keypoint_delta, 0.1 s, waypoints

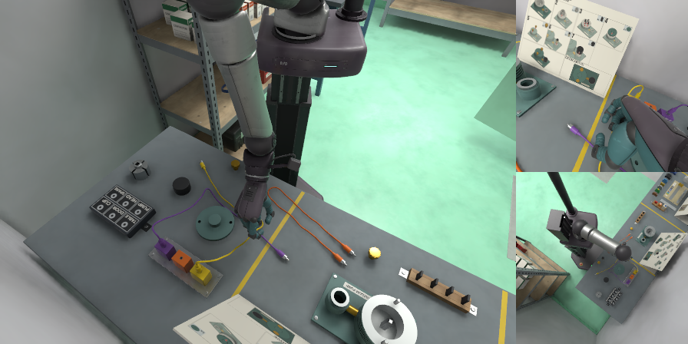R 22 667 359, 29 94 -18, -52 0 -86, 10, tips 17 29 106, 18 65 108, 7 43 74, -10 41 66, -21 39 59. Base. Camera 752, 0 77 64, 100 0 0

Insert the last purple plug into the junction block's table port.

R520549511527483472523483475t500500500i500500500m500500499r500500500l500500500 B500499500
